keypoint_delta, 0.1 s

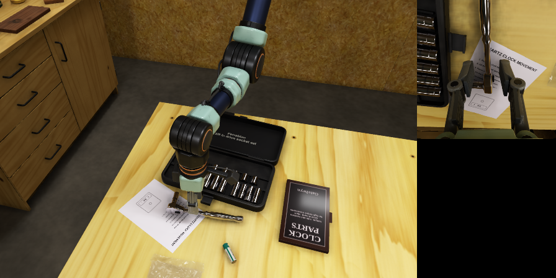R -35 687 485, 0 100 0, -15 0 -99, 36. Base. Camera 1657, 0 69 72, 100 0 0

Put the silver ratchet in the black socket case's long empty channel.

R497527501500500498500500498 B500500500
